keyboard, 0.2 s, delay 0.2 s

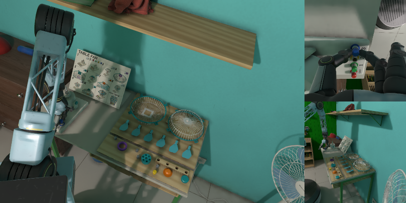R -408 1084 832, -2 100 -4, -38 -4 -92, 15, tips 0 -19 175, 30 108 170, 0 19 177, -30 95 176. Camera 1151, 10 71 70, 99 -14 0

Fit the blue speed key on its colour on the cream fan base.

> f6 x15
